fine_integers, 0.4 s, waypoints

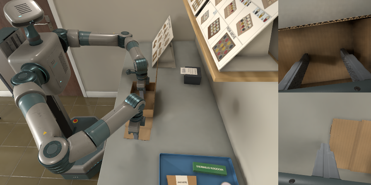R 580 -358 49, -4 1 -100, 12 99 0, 0. L 616 -28 15, 2 0 -100, 12 99 0, 78. Base. Camera 644 -861 845, -5 72 -69, 100 2 -5
57954,-35788,4870,-1936,-30915,-60,0,61601,-2849,1484,1904,31176,-8,7850,0,0,0

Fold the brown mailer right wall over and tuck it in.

57925,-36342,1890,-486,-31047,260,20,61524,-2816,211,1901,31150,60,7887,4,-2,-4
